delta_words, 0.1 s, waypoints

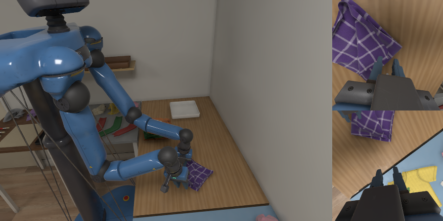R 39 744 563, 25 96 15, 92 -18 -35, 28. L 44 846 763, -12 99 2, -98 -12 16, 27. Camera 895, -2 53 85, 100 5 0

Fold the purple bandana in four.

R right 1 away 1 tipaway 0 L down 23 close 1
